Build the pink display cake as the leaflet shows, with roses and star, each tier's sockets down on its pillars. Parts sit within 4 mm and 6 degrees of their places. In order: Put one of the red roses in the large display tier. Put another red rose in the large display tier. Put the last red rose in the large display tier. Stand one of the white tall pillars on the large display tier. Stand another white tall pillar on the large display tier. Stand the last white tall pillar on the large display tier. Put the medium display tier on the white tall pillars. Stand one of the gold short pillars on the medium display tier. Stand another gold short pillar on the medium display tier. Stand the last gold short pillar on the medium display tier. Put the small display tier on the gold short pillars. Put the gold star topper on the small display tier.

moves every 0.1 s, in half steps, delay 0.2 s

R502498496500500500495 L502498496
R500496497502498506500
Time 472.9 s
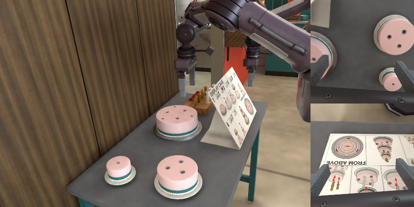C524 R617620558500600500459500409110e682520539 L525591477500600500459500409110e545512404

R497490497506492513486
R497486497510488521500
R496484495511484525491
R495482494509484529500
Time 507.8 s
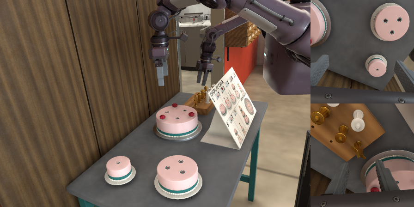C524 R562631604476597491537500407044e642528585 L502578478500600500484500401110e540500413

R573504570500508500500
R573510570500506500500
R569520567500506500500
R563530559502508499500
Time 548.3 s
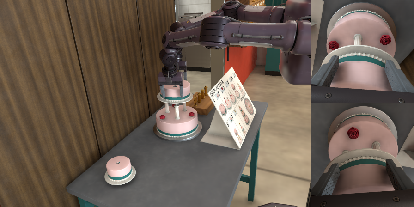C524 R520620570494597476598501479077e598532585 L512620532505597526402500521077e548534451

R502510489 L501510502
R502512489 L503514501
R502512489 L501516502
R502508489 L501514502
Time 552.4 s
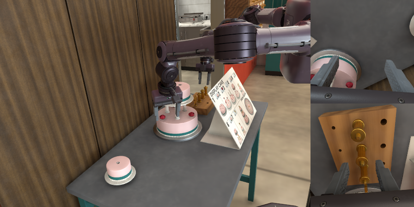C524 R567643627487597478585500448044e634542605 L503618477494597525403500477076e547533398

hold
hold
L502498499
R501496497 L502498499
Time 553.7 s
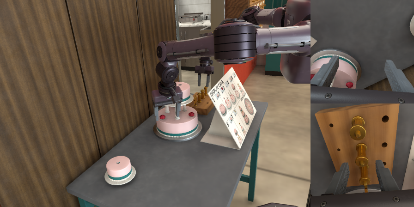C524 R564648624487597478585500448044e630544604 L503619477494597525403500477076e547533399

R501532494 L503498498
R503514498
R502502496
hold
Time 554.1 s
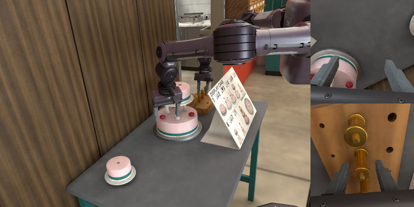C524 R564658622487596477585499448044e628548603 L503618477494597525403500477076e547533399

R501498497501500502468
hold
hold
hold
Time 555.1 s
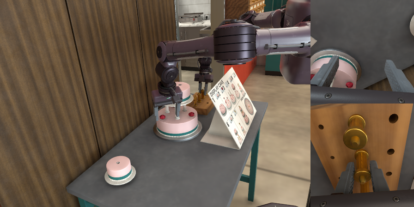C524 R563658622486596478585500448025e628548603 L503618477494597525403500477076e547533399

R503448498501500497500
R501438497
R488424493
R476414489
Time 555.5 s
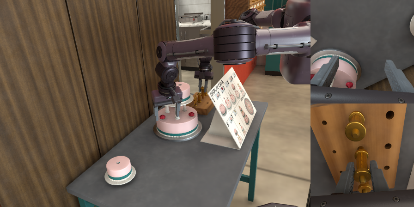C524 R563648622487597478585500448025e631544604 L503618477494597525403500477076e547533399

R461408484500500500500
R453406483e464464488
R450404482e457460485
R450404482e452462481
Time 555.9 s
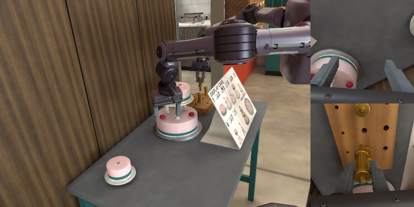C524 R555629620487597478585500447025e629536604 L503618477494597525403500477076e547533399

R449406476
R448410471
R446416461
R443422449e442458461
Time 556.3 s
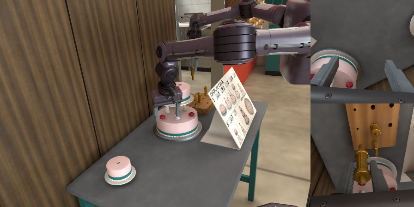C524 R544608615487597478585500447025e621528599 L503618477494597525403500477076e547533399

R443434434e446462461
R444444424e448468460
R448460415e453472461
R450472408e457480463
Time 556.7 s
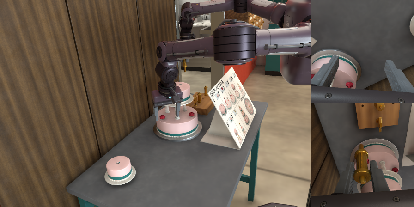C524 R532595605487597478585500447025e611520592 L503618477494597525403500477076e547533399

R456484405
R458492401
R458498398
R459502400
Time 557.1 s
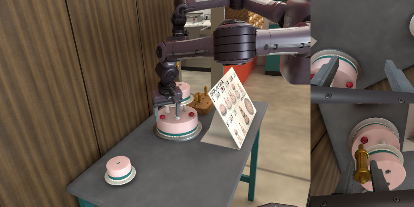C524 R520590582487597478585500447025e604517586 L503618477494597525403500477076e547533399

R462508401
R465512408
R474518431
R485520458
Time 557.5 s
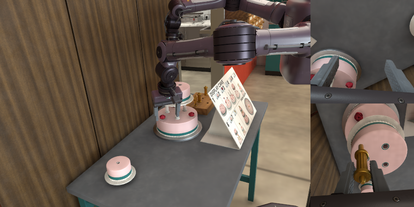C524 R511592561487597478585499447025e596519578 L503618477494597525403500477076e547533399

R495514482
hold
R506498501
hold
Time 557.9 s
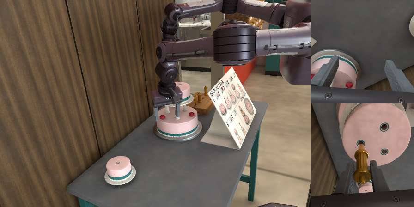C524 R508595555487597478585500447025e593520576 L502618477494597525403500477076e547533399

R503498498
R502504496
R500508496
R501510497
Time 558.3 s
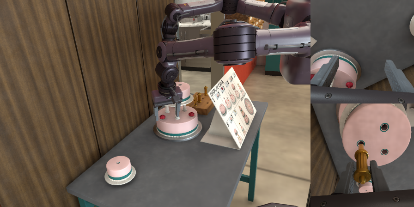C524 R508595555487597478585500447025e593521576 L503618477494597525403500477076e547533399

R504512500e492502491
R504518500
R504524500
R504532500
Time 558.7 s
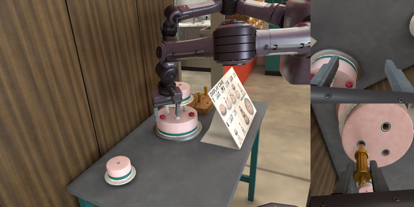C524 R508598554487597478585500447025e592521576 L503618477494597525403500477076e547533399

R504532500
R504528500
R504520500500500500519
R504510500
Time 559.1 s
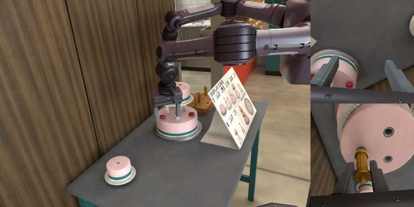C524 R508605554487597478585500448025e592525577 L502618477494597525403500477076e547533399

hold
hold
hold
hold
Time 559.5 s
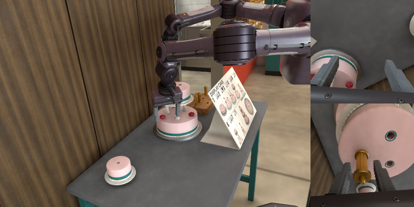C524 R508607554487597478585500448044e592526577 L502618477494597525403500477076e547533399

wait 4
R506500501
hold
hold
hold
R504482500
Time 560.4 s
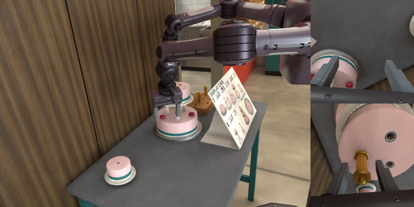C524 R508607555487597478585500448044e592526577 L503618477494597525403500477076e547533399

R504464500
R504448500
R507442503
R525452524500504500500
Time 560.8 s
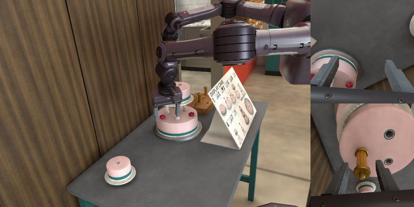C524 R508600555487597478585500447044e593523577 L503618477494597525403500477076e547533399

R544466550500508500500
R559482569500508500500e551488546
R566496577500508500500
R568504580500508500500
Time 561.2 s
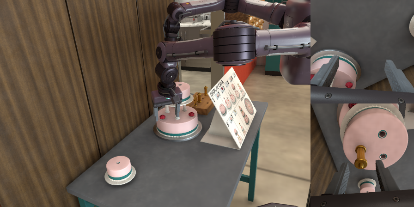C524 R515592564486597479583500444044e601518584 L502619477494597526403500477076e547533399

R567508578500508500500
R565514575500508500500
R565520575500508500500
R564526573500508500500
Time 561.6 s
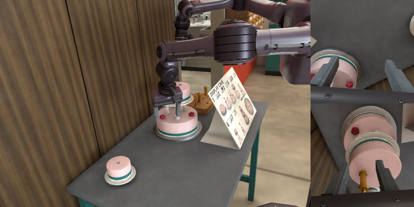C524 R528594580484597480579500439044e616521595 L503618477494597525403500477076e547533399

R562534574500508500500e546518523
R562540570500508500500e542514518
R558544568500508500500e539520516
R556550564500508500500
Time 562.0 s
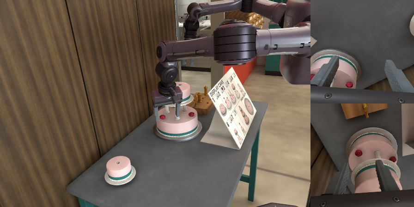C524 R543602598483596480575500434044e629525602 L503618477494597525403500477076e547533399

R556554564502508499500
R554558562502508499500
R552562559500508500500
R551564557500508500500
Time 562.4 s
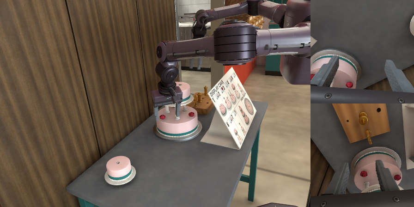C524 R555614613482597482571500430044e638531605 L503618477494597525403500477076e547533399

R548564557501508502500
R548564557501508502500
R550564556502508499500
R549562554502508499500
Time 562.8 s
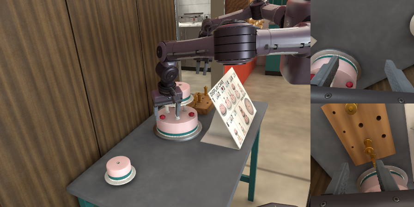C524 R564627625480596482567500426044e643537606 L503618477494597525403500477076e547533399

R545558552501508502500e496528500
R536546541501506502500e493530500
R526532526e489518498
R514514510e489508498
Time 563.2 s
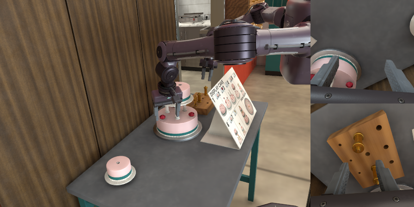C524 R574642638480597484563500422044e643542606 L503618477494597525403500477076e547533399

hold
hold
hold
hold
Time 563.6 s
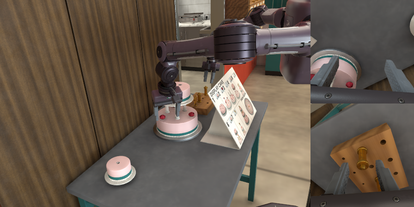C524 R576644640480597484562500422044e643543606 L503618477494597525403500477076e547533399

hold
R500496496
hold
R500496496
hold
R501498497
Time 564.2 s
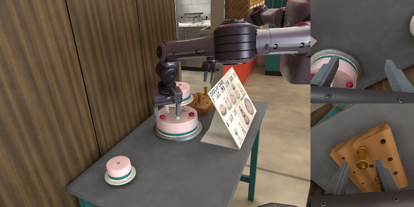C524 R576644640480597484562500422044e643543606 L503618477494597525403500477076e547533399

hold
R494506490500502500500
R480520480
R474536474
R480548480
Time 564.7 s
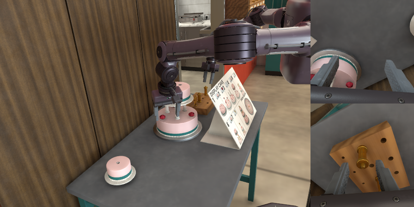C524 R573648637479597484562500421044e641544606 L503618477494597525403500477076e547533399

R490546488500500500500
R498536494
R501522497
R503508498
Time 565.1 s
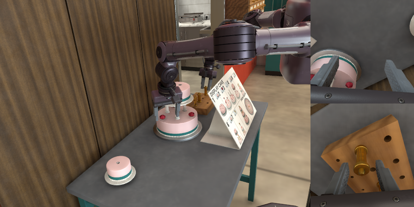C524 R570657635480597484562500421044e635548605 L503619477494597525403500477076e547533399

hold
hold
R502496499500500500468
R502498499
hold
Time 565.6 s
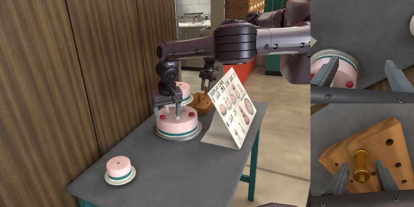C524 R570658635480597484562500421044e635549605 L503618477494597525403500477076e547533399

hold
hold
hold
hold
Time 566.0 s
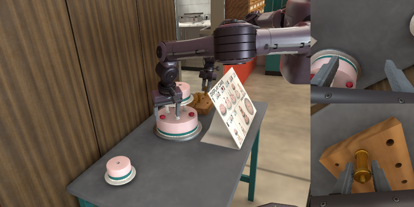C524 R570658635480597484562500421025e635549604 L503618477494597525403500477076e547533399

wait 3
R502480496
R502462496
R502448496
R501438494
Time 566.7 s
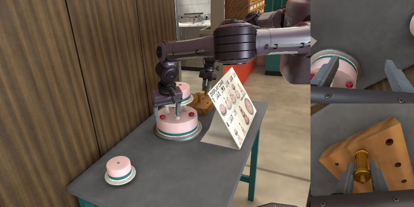C524 R570655635480597484562500421025e637547605 L503618477494597525403500477076e547533399

R494426483
R484418468500502500500
R476412456502504499500
R472408449e506474498
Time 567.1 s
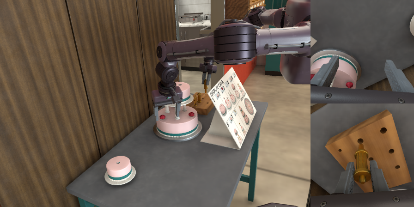C524 R568639632479597484561500421025e643542606 L503618477494597525403500477076e547533399

R470408443500504500500e501472497
R470410443
R469412444499504498500
R468414442499504498500
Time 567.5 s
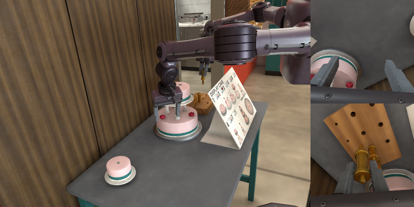C524 R562619621479597486559501419025e646537606 L503618477494597525403500477076e547533399

R466414439498504501500
R465418435498504501500e470466493
R462426429500504500500e462450489
R459432424500504500500e457448485
